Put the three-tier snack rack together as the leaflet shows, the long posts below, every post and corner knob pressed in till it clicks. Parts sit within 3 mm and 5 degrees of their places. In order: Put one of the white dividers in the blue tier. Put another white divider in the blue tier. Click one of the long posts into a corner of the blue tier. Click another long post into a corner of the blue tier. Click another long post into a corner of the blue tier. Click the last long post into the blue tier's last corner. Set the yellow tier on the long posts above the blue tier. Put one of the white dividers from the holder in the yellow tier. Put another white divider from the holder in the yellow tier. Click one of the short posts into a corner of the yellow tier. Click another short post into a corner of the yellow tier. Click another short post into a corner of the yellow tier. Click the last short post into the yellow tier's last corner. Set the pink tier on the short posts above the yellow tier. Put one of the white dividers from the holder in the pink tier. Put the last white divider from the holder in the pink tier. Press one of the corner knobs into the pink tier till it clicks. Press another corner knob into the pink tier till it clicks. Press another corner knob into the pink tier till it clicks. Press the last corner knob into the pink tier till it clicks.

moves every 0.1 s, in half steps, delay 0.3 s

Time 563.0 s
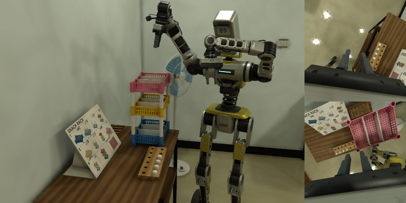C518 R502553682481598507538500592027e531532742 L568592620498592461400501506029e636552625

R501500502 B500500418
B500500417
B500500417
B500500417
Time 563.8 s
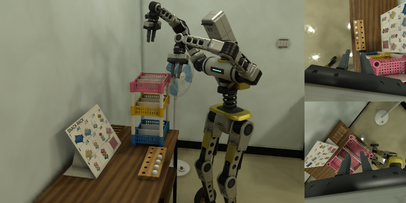C518 R497553747487598515578500562027e553532785 L526592661480592466416501554029e587552633

B500500426
B500500430
B500500433
B500500437
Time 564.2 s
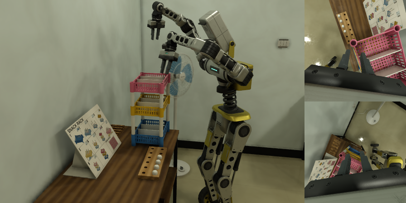C518 R507553777491598518591500542027e569532800 L514592687472592472431501573029e567552644

R499500498 B500500442
B500500447
B500500452
B500500457
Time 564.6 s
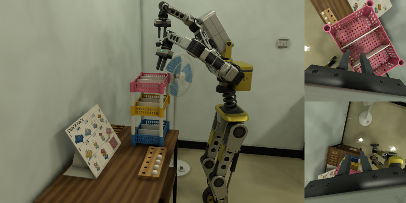C518 R520553799495598519597500523027e586532810 L509592710467592478447501585029e553552657

L500500497 B500500463
B500500469
R499500498 B500500475
B500500482
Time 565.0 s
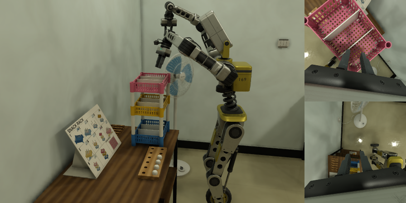C518 R532553814498598520600500508027e598532814 L508592727464592483460501592029e544552667

R499500498 L499500498 B500500489
B500500495
hold
hold
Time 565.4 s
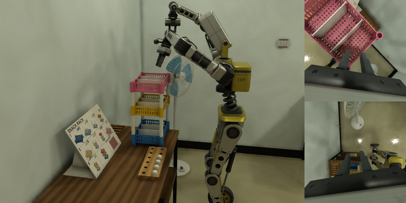C518 R539553820499598520600500501027e603532816 L509592735463592486467501594029e541552672

L493500455498514497518
L484498408494528492500
L482498390494532492500
L482502392494532492500
